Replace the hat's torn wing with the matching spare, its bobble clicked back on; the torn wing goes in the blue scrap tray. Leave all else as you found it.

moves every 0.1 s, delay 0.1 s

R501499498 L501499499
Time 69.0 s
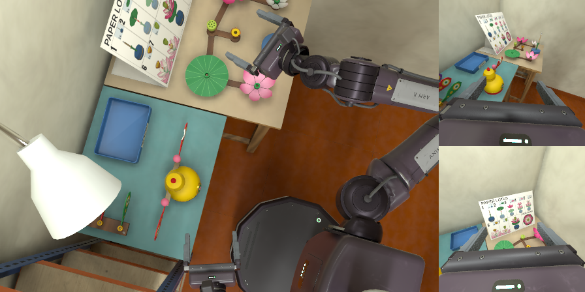C581 R515726355432545558560489579110e634713306 L494771239498540592600498503110e522788123

hold
hold
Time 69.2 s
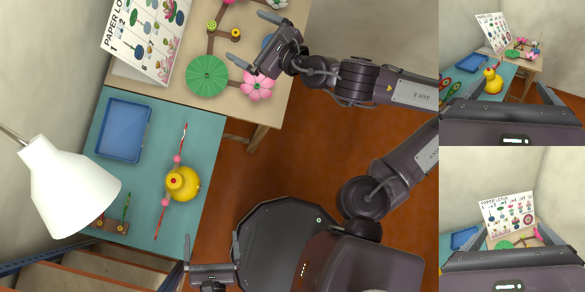C581 R515726355432545558560489579110e634713306 L494771239498540592600498503110e522788123

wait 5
L501500498
L501499497
hold
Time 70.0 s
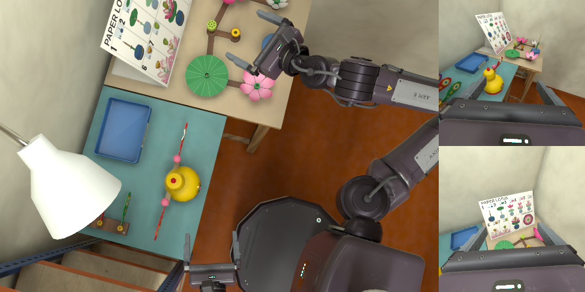C581 R515726355432545558560489579110e634713306 L494771239498540592600498503110e522788123

hold
hold
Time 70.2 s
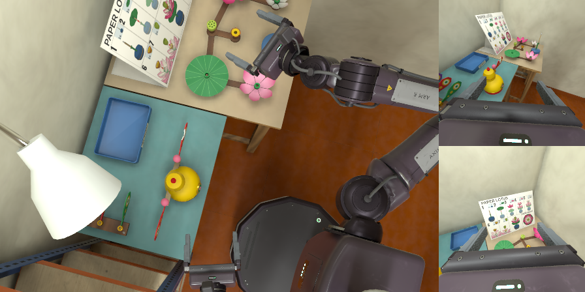C581 R516726355432545558560489579110e634713306 L494771239498540592600498503110e522788122

B499497503
B498489512
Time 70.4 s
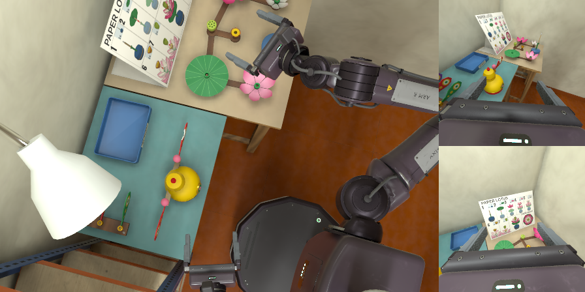C581 R515726355432545558560489579110e634713306 L494771239498540592600498503110e522788122

B496478524
B494467536
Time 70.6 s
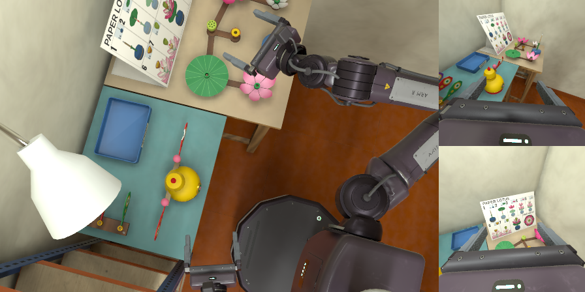C581 R513725355431545556558489580110e633713308 L495771239495540592600498506110e524788123

B493458545
B493452552
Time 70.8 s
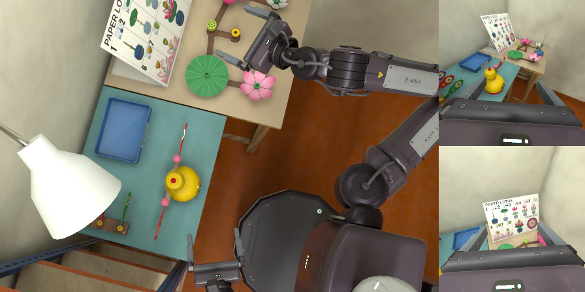C581 R507725358428545552553489584110e631713317 L496771241490540591599498512110e531788127

B492448557
B492445560
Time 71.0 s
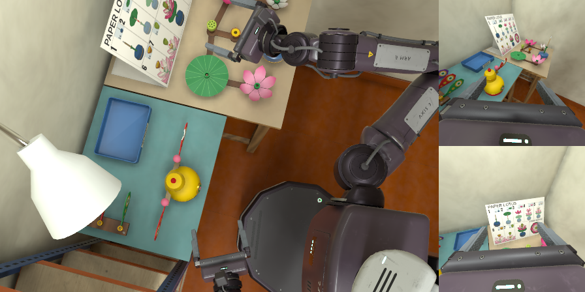C581 R500726363423545546546490588110e626713331 L498771245482540590598498520110e541788133

B492445560
B492447557
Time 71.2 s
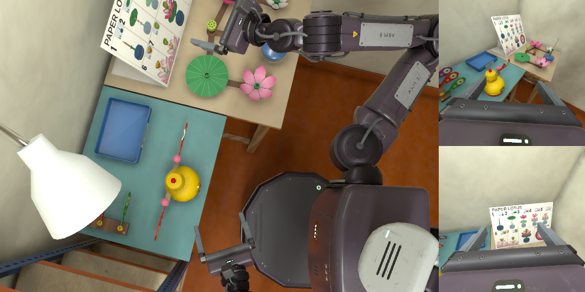C581 R490726366420545538538489592110e619713346 L500771248474540588596498529110e553788141

L501500499 B493452552
B494458546
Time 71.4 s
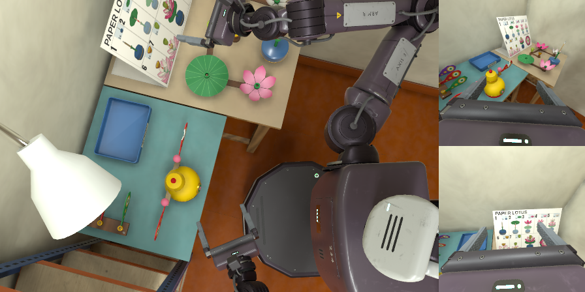C581 R481726369417545531530490595110e611713360 L501771252466540585593498537110e564788150

B495467536
B496477525
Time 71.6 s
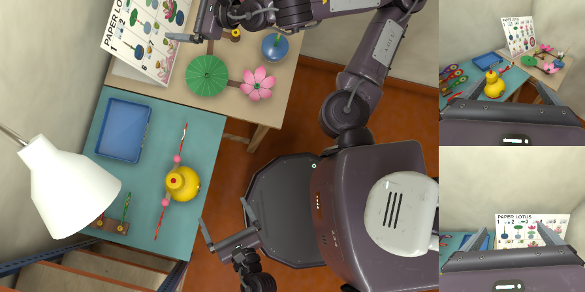C581 R473726370415545526523490597110e603713371 L501771255461540583590498544110e572788157

B498488513
hold
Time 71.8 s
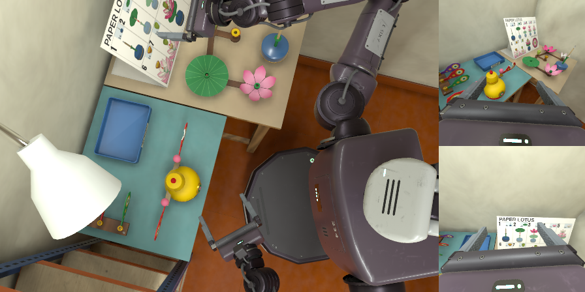C581 R470726370414545523520490597110e598713377 L501771257458540581589498546110e576788162

hold
hold
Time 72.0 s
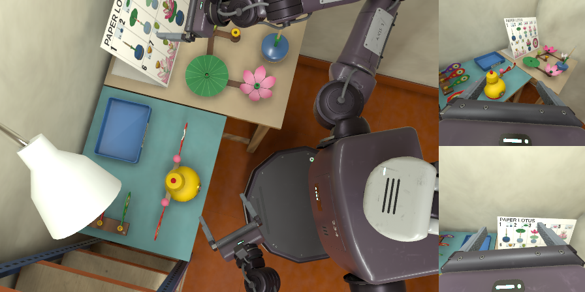C581 R470726370414545523520489597110e597713378 L501771256458540581588498547110e577788163

hold
R501500503
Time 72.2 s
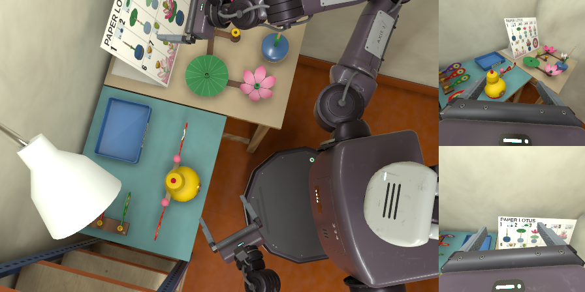C581 R470726369414545523520489597110e598713377 L501771255458540582588498547110e577788163

hold
hold
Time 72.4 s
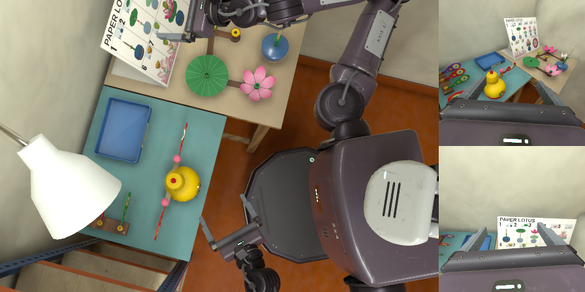C581 R470726370414545523520490597110e598713377 L501771256458540581588498547110e576788163

hold
R500504494500496499460 L494502508500498498495
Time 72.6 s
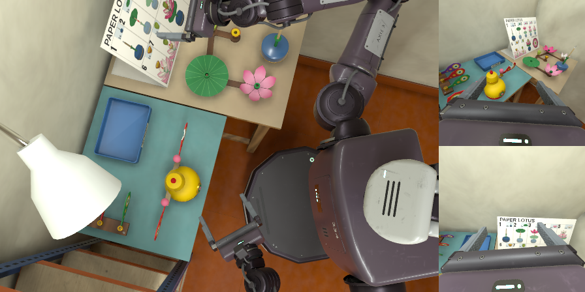C581 R470726370414545523520490597110e598713377 L501771256458540581588498547110e576788163

R498512489500492497460 L486506519500496496500
R497519485501488495460 L478509530500494494500
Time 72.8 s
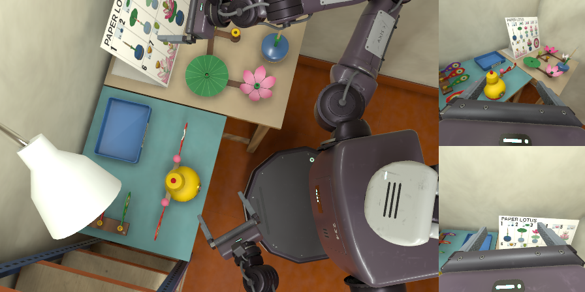C581 R469727368414546519516489598110e598713377 L499772259457541581587496548110e575789164

R496523481501484494500 L474512536499493493500
R498526478501483494460 L473514539499492492495e473506538
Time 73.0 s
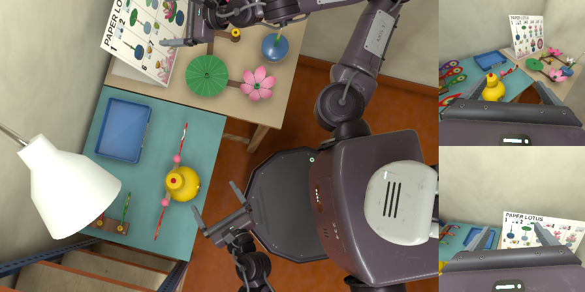C581 R468732365414550511506488599089e598713377 L494774266456543578585492552105e569790170

R500527475501482494460 L473515540499491492495e478505540
R501527473501482494461 L474516540498489493495e482502537
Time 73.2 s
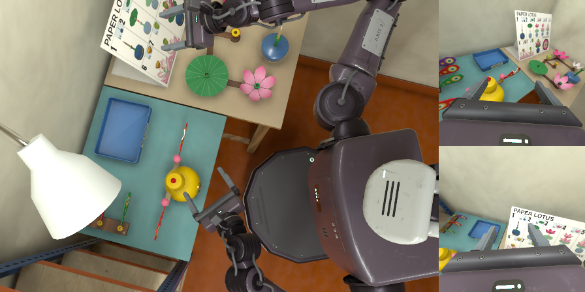C581 R467739360416554500492487599062e598714377 L487778276454547575581487558100e563791178

R502528474501482495500 L476518539497488494495e485500532
R503529474501482495500 L481520535496486495495
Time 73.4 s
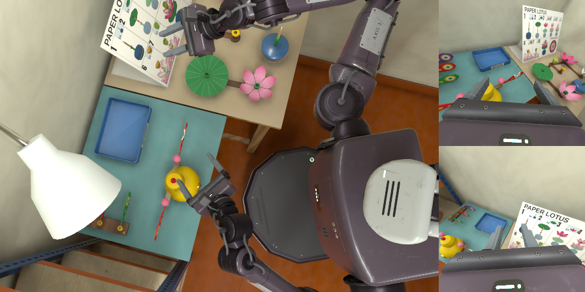C581 R467745354419558489478487597033e596713378 L482782285450551570575484564095e559792186

R503529475501482495500 L488520528495484495495
R503529475501482495500 L496519518494483496495
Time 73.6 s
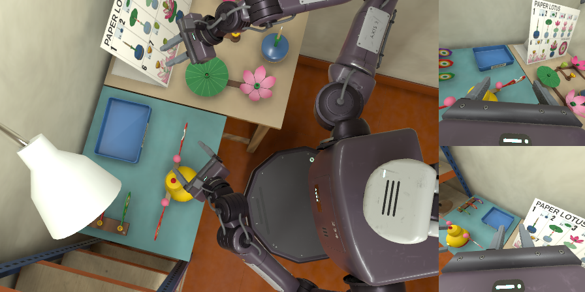C581 R467752349424561479464488593030e595713378 L478786293445556563567484573090e556791192

R504529475501482496500 L501517509493483497495
R505529475501482496500e481503506 L503517501492483498495
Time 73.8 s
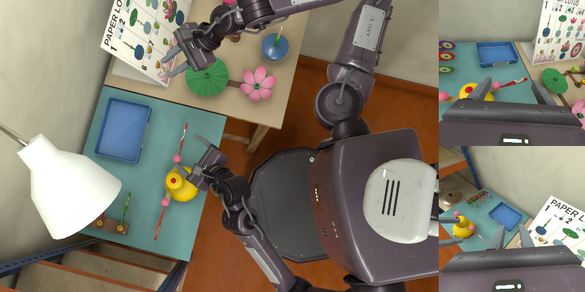C581 R468758344430564469451489587030e592713380 L477791297440560552557486581085e551789194

R505529476501482496500 L503516496492483499495
R505530476501482496500 L500516491493483500495
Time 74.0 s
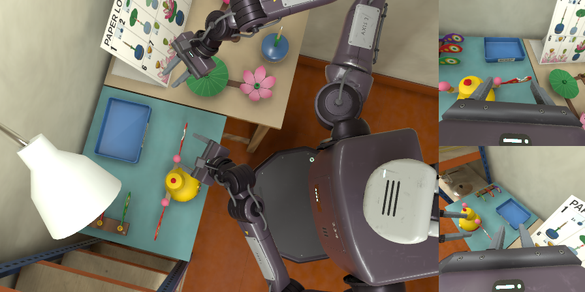C581 R468765338437566460439490579030e588713381 L478794297435564540546491589080e545786193

R506531476501482496500 L496514487494485500495
R506530476500482496500 L496510487495489500495
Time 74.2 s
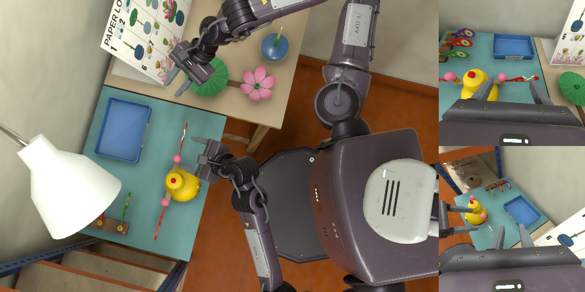C581 R469772333445568452429491570030e583713382 L477798294430566528534495594075e538781192

R507530477500482496500 L497506490496493500495
R508530477500482497500 L498503494498496500495
